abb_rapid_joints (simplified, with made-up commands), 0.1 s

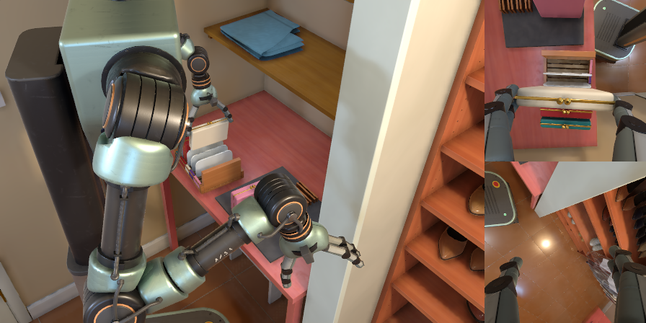R joints -23 18 142 12 -93 17, 362 -264 398, 41 0 -91, 91 -5 40, 126, tips 0 -75 146, 12 74 147, -12 74 147. L joints -48 64 97 68 -39 20, 219 492 207, 9 -12 -99, -94 -33 -4, 126, tips 0 75 145, 12 -77 145, -12 -78 145. Torso joints 923. Base. Camera 112 -795 1185, 13 74 -66, 99 -17 0
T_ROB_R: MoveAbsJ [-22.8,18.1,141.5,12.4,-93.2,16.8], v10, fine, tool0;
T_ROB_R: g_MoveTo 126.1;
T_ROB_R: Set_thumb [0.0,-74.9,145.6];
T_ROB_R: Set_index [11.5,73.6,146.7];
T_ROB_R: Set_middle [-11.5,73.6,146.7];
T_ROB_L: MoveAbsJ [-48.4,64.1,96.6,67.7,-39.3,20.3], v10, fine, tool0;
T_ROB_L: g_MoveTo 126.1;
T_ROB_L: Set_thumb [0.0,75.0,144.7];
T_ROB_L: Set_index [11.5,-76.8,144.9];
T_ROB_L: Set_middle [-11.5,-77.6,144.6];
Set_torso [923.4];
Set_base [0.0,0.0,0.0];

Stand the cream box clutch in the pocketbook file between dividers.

T_ROB_R: MoveAbsJ [-22.8,18.2,141.5,12.5,-93.2,17.0], v10, fine, tool0;
T_ROB_L: MoveAbsJ [-45.9,60.9,93.6,67.2,-41.2,17.0], v150, fine, tool0;
T_ROB_L: g_MoveTo 120.3;
T_ROB_L: Set_thumb [0.0,46.9,152.1];
T_ROB_L: Set_index [11.5,-52.7,152.3];
T_ROB_L: Set_middle [-11.5,-52.3,152.2];
Set_base [0.2,0.0,0.0];
